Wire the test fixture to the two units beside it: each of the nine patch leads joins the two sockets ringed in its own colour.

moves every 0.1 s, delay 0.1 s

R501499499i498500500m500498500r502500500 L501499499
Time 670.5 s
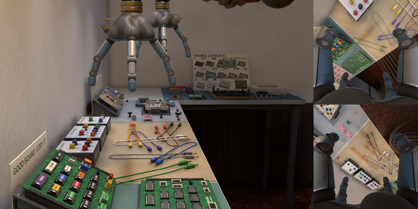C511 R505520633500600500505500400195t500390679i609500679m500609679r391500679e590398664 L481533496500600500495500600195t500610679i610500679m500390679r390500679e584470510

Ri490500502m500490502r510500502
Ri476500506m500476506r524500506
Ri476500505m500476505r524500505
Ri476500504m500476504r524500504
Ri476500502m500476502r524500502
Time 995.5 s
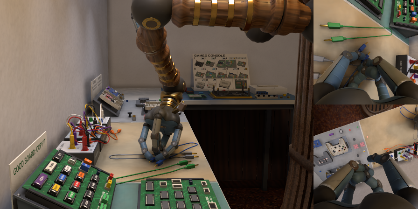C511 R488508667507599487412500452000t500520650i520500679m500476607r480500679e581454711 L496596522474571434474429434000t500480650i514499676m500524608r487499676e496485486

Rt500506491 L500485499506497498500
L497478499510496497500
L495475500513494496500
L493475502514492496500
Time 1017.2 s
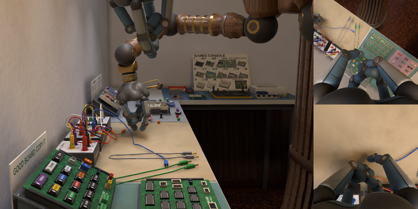C511 R480589592518598505436515425000t500520648i520500679m500476607r480500679e513487677 L495509451521593531597485480000t500480650i520500679m500524608r480500679e573466385

R497498499511487496500
R499499499511487496500t500506495
R499500499511486497500t500506494 Lt500494493
R498499499511486498500t500506492
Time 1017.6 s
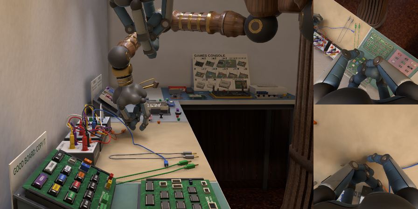C511 R479589592521595525454532417000t500520651i520500679m500477607r480500679e504484663 L495509450521593531597485480000t500480648i520500679m500524607r480500679e573466385

R500500499511486498500t500506491 Lt500494494
R500500499511487498500e485495466 Lt500494494
R500500500511487499500 Lt500494495
R500500500510488500500
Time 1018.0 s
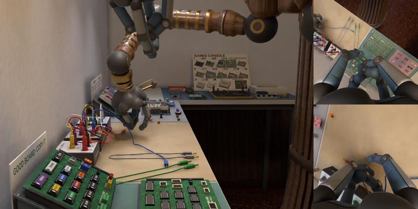C511 R478589592517588544473547416000t500520648i520500679m500476607r480500679e498481650 L495509450521593531597485480000t500480650i520500679m500524607r480500679e573466385

R500500500508490500500t500506494
R500500500506492500500t500506495 Lt500494491
hold
R501499501501499500500t500506494 Lt500494491
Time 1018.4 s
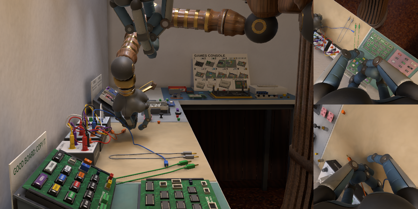C511 R478589592512584554483555418000t500520651i520500679m500476607r480500679e496481643 L495509450521593531597485480000t500480648i520500679m500524608r480500679e573466385

hold
R501500501t500506491 Lt500494493
Lt500494494
Lt500494494
Rt500506493 Lt500494495
hold
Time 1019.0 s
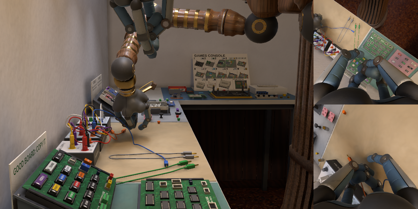C511 R478589592512583554483555418000t500520648i520500679m500476607r480500679e496481643 L495509450521593531597485480000t500480650i520500679m500524607r480500679e573466385

Rt500506494
R501500502t500506495 Lt500494491
hold
Rt500506494
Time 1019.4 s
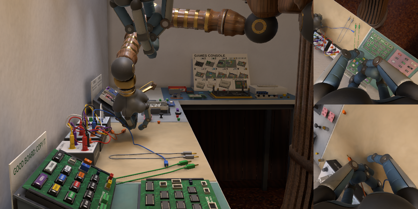C511 R478589592512583554483555418000t500520650i520500679m500476607r480500679e496481643 L495509450521593531597485480000t500480649i520500679m500524608r480500679e573466385

Rt500506493 Lt500494493
R500499501500499500500t500506491
R498499505501495500500t500506491 Lt500494494
R496500509501491500500 Lt500494494
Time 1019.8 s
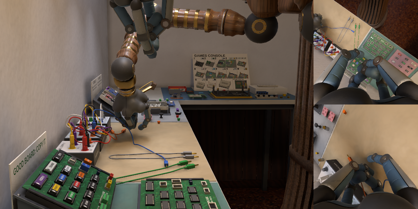C511 R477589592511583554484555418000t500520649i520500679m500476607r480500679e496481643 L495509450521593531597485480000t500480649i520500679m500524607r480500679e573466385

R496500512502489500500e501493501 Lt500494495
R495500513502488500500e501492500
R494500513502488501500t500506494
R494500513502488501500t500506495 Lt500494491
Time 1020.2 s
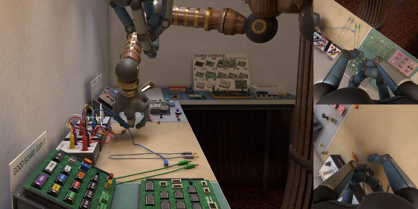C511 R474589598500582558500558418000t500520649i520500679m500476607r480500679e497477644 L495509450521593531597485480000t500480650i520500679m500524608r480500679e573466385

R494500513502488500500
R493501513502488500500t500506494 Lt500494491
R493501513502488501500
R494501513502487501500t500506492 Lt500494493
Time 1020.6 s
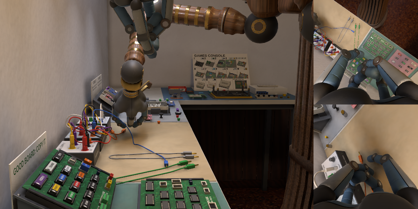C511 R470590604489580559515561422000t500520650i520500679m500476607r480500679e498475647 L495509450521593531597485480000t500480648i520500679m500524607r480500679e573466385

R493502513502487501500t500506491e502493503 Lt500494494
R493504514502488501500 Lt500494494
R492506513502490501500 Lt500494495
R493508511501492501500
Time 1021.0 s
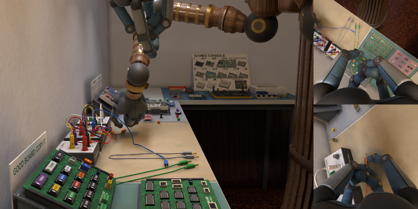C511 R466591609477577559529563428000t500520648i520500679m500476607r480500679e499473649 L495509450521593531597485480000t500480650i520500679m500524607r480500679e573466385

R496508506500495501500t500506494
R499508502t500506495 Lt500494491
R500506501t500506495
R501504501
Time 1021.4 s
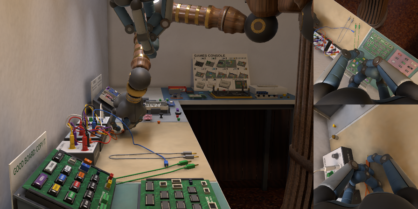C511 R465595611474577558531564429000t500520650i520499679m500476607r480500679e499475649 L495509450521593531597485480000t500480648i520500679m500524607r480500679e573466385

R503503500500502500500i499501500 Lt500494493
R504501499500505500500t500506492i500501500
R505500498500506500500t500506491r501501499 Lt500494494
R505500499500506500500r502502499 Lt500494494
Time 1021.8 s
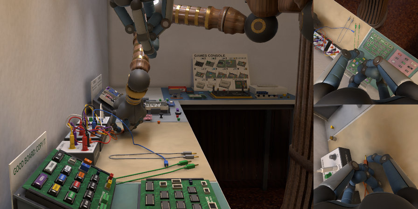C511 R466596610477577560527564428000t500520649i519499679m500476607r480499679e498477648 L495509450521593531597485480000t500480649i520500679m500524607r480500679e573466385

R504499500500506500500i501502500r502503499 Lt500494495
R504499500500506500500t500506494r502503499
R504500499500506500500i501501500r501501499
R504500499499506500500t500506494i500499500r500499500e498503495 Lt500494491
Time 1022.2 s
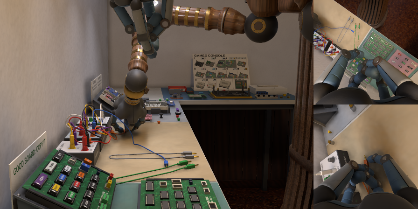C511 R468596609483577562520564426000t500520649i520501679m500476607r481501678e498478648 L495509450521593531597485480000t500480650i520500679m500524608r480500679e573466385

R503500500499506500500t500506495i500499501r498498501
R503500500500506500500r497498502 Lt500494491
R504500499500506500500r499499501
R503500499500506500500t500506491i501501501 Lt500494493
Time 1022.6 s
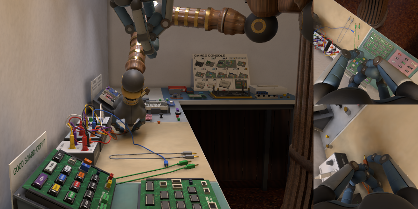C511 R469596609489577563513564424000t500520651i519499679m500477607r479499680e497479647 L495509450521593531597485480000t500480648i520500679m500524607r480500679e573466385

R503500500500506500500i502502500r501502499 Lt500494494
R503500500500506500500r502503499 Lt500494494
R503500500500506500500i503504500r503504498 Lt500494495
R503500500500506500500i503504500r503504498
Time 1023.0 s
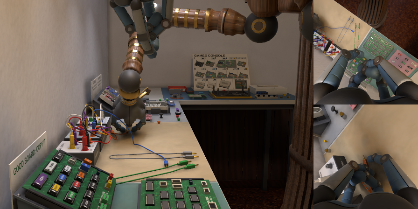C511 R470596608495577564506564423000t500520648i520500679m500476607r480500679e497481646 L495509450521593531597485480000t500480650i520500679m500524607r480500679e573466385

R503500500500506500500t500506494
R503500500499506500500i502502501r501502500 Lt500494491
R502500500499506500500
R502500500500506500500
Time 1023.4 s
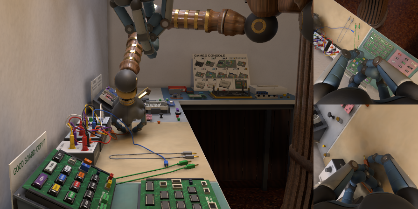C511 R471595608500577563499563423000t500520650i521501678m500476607r482502678e497483646 L495509450521593531597485480000t500480648i520500679m500524607r480500679e573466385

R503500500500506500500 Lt500494493
R503501500500506500500
R503501501500506500500e499504498 Lt500494494
R503501501500506500500t500506492i499498500r498497501 Lt500494494
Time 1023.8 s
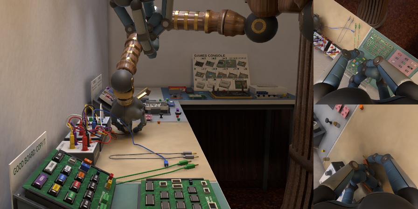C511 R472595607506577563492564423000t500520649i521501679m500476607r482502678e496484646 L495509450521593531597485480000t500480649i520500679m500524607r480500679e573466385

R502500501500506500500i498498500r497496501 Lt500494495
R502500501499506500500t500506493i498497501r495494502
R502500501499506500500i499499500r498498501
R502500500500505500500t500506494r500501500 Lt500494491
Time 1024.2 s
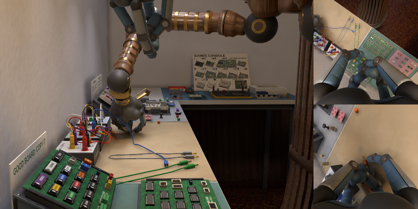C511 R473596607512577562484563424000t500520649i519498679m500476607r478497680e496485646 L495509450521593531597485480000t500480650i520500679m500524608r480500679e573466385

R502500500500503500500t500506495i501501500
Rr502502499 Lt500494491
Ri501501500r503504499
R501500501500500500500t500506491i501502500r504505498 Lt500494493
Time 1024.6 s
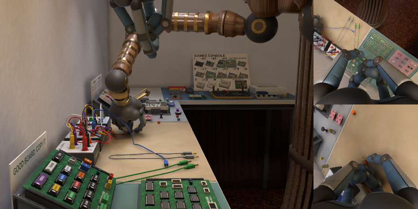C511 R473596607514577562482563425000t500520651i519499679m500477607r479499679e496486646 L495509450521593531597485480000t500480648i520500679m500524607r480500679e573466385

Ri502503500r505506498 Lt500494494
Rr504506499 Lt500494494
Lt500494495
Ri501502501r500504500
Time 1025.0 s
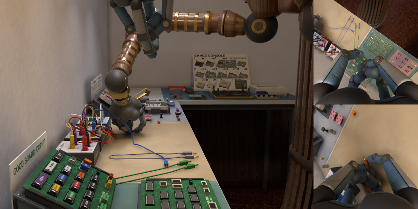C511 R473596607514577562482564425000t500520648i520500679m500476607r483501678e496486646 L495509450521593531597485480000t500480650i520500679m500524607r480500679e573466385

Rt500506494r497503501
R500500499500503500500i500501502r495501502 Lt500494491
R499500498500507500500t500506495r493500502e498504495
R498500498499508500500i500500501r492499502
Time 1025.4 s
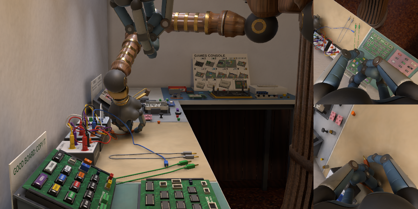C511 R473595606517577562479564426000t500520650i520500680m500476607r480501679e496486645 L495509450521593531597485480000t500480648i520500679m500524607r480500679e573466385

R498501498499507500500 Lt500494493
R500501500500505500500t500506491i500501498r503499499
Ri500502497r507500499 Lt500494494
Ri501503497r510501498 Lt500494494
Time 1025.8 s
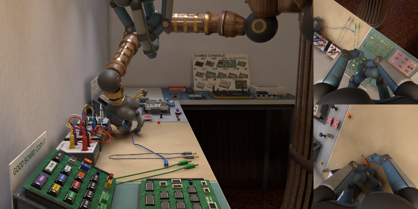C511 R472596606522577560473564428000t500520649i520499679m500476607r478499679e496488645 L495509450521593531597485480000t500480649i520500679m500524607r480500679e573466385

R501500501t500506493i501501499r510501498 Lt500494495
Ri490500499r503501499
Rt500506494i481499488r511500497
Rt500506494i497499501r520500487 Lt500494491
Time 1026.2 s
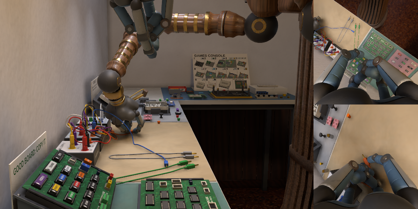C511 R472596606522577560473564428000t500520649i514500677m500476607r486500678e496488645 L495509450521593531597485480000t500480650i520500679m500524608r480500679e573466385

Rt500505495i484500492
Ri481500487r519500487 Lt500494491
Ri477501484r512500492
Rt500506491 Lt500494493
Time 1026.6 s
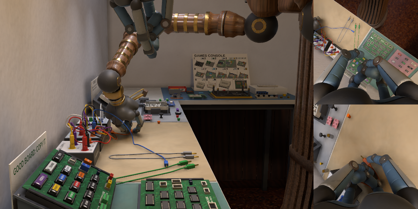C511 R472596605522577560473564428000t500520650i517500678m500476608r491500675e496488645 L495509450521593531597485480000t500480648i520500679m500524607r480500679e573466385

Ri480500486 Lt500494494
Ri482499488r516501490 Lt500494494
Rt500506493 Lt500494495
hold
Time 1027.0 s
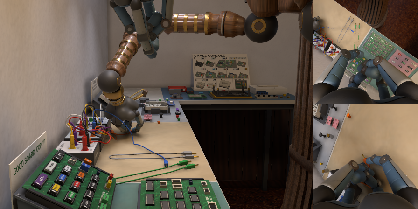C511 R472596606522577560473564428000t500520648i514500675m500476607r488501677e496488645 L495509450521593531597485480000t500480650i520500679m500524607r480500679e573466385

hold
Lt500494491
R501497500499501500500
R502491499498504501500
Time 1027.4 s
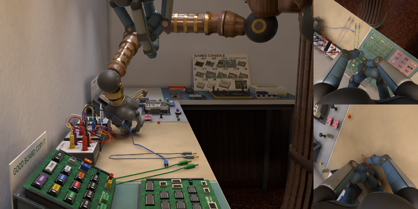C511 R472595605522577559473563427000t500520649i514499675m500475607r488501677e496488645 L495509450521593531597485480000t500480648i520500679m500524607r480500679e573466385

R503485497496509502500 Lt500494493
R503480494494512502500e505492512
R503478493493514503500e506488513 Lt500494494
R502477492492516504500 Lt500494494
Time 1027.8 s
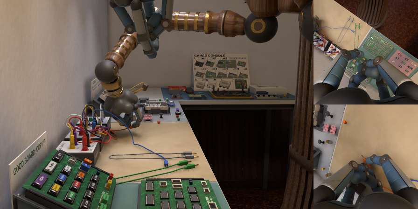C511 R473588602528583549458556429000t500520648i513499675m500476607r488502677e498483651 L495509451521593531597485480000t500480649i520500679m500524607r480500679e573466385

R502478492492516505500 Lt500494495
R502479492492516506500
R503481492492515507500
R503482492492515507500 Lt500494491
